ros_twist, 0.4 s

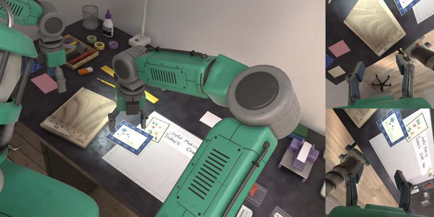R 441 -103 208, -1 0 -100, 54 -84 0, 76. L 523 177 201, -1 0 -100, -61 -79 0, 76. Camera -110 -302 862, 70 14 -70, 32 -94 14

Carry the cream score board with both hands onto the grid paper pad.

right_twist: {linear: {x: 0.105, y: 0.113, z: -0.106}, angular: {x: 0.00, y: 0.00, z: 0.60}}
right_gripper: {position: 0.076}
left_twist: {linear: {x: 0.060, y: 0.080, z: -0.114}, angular: {x: 0.00, y: 0.01, z: -0.69}}
left_gripper: {position: 0.076}
